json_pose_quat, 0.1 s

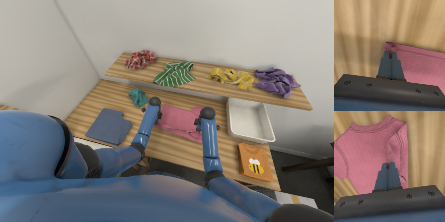R 493 -113 888, 8 0 -100, -99 9 -8, 5. L 504 203 831, -10 0 -100, 99 -10 -10, 5. Base. Camera 100 17 1610, 56 14 -82, 24 -97 0
{"right": {"position": [0.493, -0.113, 0.888], "rotation": [0.028, -0.673, 0.739, -0.028], "gripper": 0.005}, "left": {"position": [0.504, 0.203, 0.831], "rotation": [0.035, -0.740, -0.671, 0.035], "gripper": 0.005}, "base": [0.000, 0.000, 0.000]}

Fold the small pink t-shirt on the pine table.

{"right": {"position": [0.510, -0.115, 0.877], "rotation": [0.012, -0.673, 0.739, -0.009], "gripper": 0.006}, "left": {"position": [0.510, 0.203, 0.827], "rotation": [0.039, -0.740, -0.671, 0.043], "gripper": 0.004}}
